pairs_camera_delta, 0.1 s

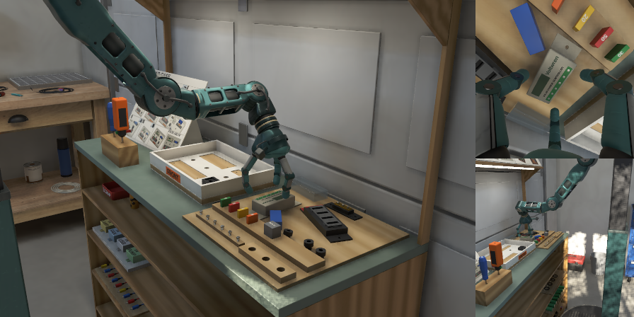R 87 76 1267, 1 95 32, -63 -24 74, 94, tips 0 -56 153, 48 28 152, -48 28 153. Base. Camera 1389, -1 -95 -32

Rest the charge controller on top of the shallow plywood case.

position x=+0 y=-1 z=+0 rotation rx=+0.2 ry=-0.4 rz=+0.0 grip=+1 thumb thumb_x=+0 thumb_y=+0 thumb_z=+0 index index_x=+0 index_y=+1 index_z=+0 middle middle_x=+0 middle_y=+1 middle_z=+0 | base forward=+0 left=+0 turn_left=+0.0
